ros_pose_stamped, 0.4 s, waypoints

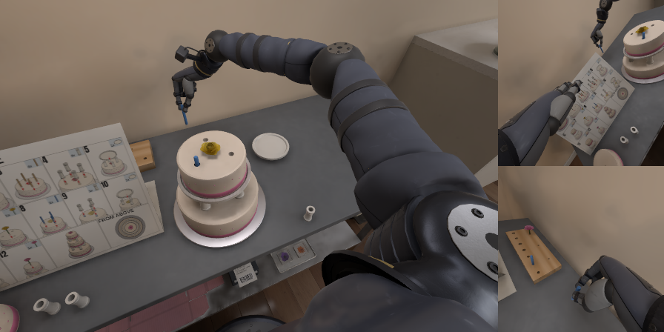R 726 -220 175, -10 34 -94, 96 28 0, 0, tips 15 34 124, 17 53 126, 7 45 63, -10 42 56, -22 42 51. L 452 257 329, 2 -2 -100, -82 57 -3, 30, tips 55 -104 75, 26 -143 97, 4 -153 102, -17 -145 97, -40 -123 85. Base. Head -35 49. Camera 114 -46 585, 54 -38 -75, -57 -82 0
right_pose: {position: {x: 0.7264, y: -0.2204, z: 0.1746}, orientation: {x: -0.590, y: -0.788, z: -0.107, w: 0.141}}
right_gripper: {position: 0.0000}
right_thumb: {thumb_x: 0.0151, thumb_y: 0.0343, thumb_z: 0.1240}
right_index: {index_x: 0.0170, index_y: 0.0530, index_z: 0.1258}
right_middle: {middle_x: 0.0067, middle_y: 0.0447, middle_z: 0.0631}
right_ring: {ring_x: -0.0103, ring_y: 0.0421, ring_z: 0.0564}
right_little: {little_x: -0.0219, little_y: 0.0418, little_z: 0.0507}
left_pose: {position: {x: 0.4518, y: 0.2571, z: 0.3294}, orientation: {x: -0.464, y: 0.886, z: -0.013, w: 0.003}}
left_gripper: {position: 0.0297}
left_thumb: {thumb_x: 0.0551, thumb_y: -0.1036, thumb_z: 0.0745}
left_index: {index_x: 0.0264, index_y: -0.1434, index_z: 0.0966}
left_middle: {middle_x: 0.0042, middle_y: -0.1532, middle_z: 0.1017}
left_ring: {ring_x: -0.0175, ring_y: -0.1448, ring_z: 0.0974}
left_little: {little_x: -0.0399, little_y: -0.1229, little_z: 0.0851}
base: {forward: 0.0000, left: 0.0000, turn_left: 0.000}
head: {pan: -0.610, tilt: 0.854}

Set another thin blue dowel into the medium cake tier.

right_pose: {position: {x: 0.7265, y: -0.2172, z: 0.1752}, orientation: {x: -0.587, y: -0.791, z: -0.103, w: 0.142}}
right_thumb: {thumb_x: 0.0181, thumb_y: 0.0453, thumb_z: 0.1210}
right_index: {index_x: 0.0185, index_y: 0.0421, index_z: 0.1217}
right_middle: {middle_x: 0.0067, middle_y: 0.0448, middle_z: 0.0631}
right_ring: {ring_x: -0.0105, ring_y: 0.0423, ring_z: 0.0563}
right_little: {little_x: -0.0212, little_y: 0.0410, little_z: 0.0512}
left_pose: {position: {x: 0.4506, y: 0.2600, z: 0.3292}, orientation: {x: -0.468, y: 0.884, z: -0.012, w: 0.003}}
left_gripper: {position: 0.0298}
left_index: {index_x: 0.0263, index_y: -0.1434, index_z: 0.0966}
left_ring: {ring_x: -0.0176, ring_y: -0.1446, ring_z: 0.0974}
base: {forward: 0.0000, left: 0.0000, turn_left: -0.020}
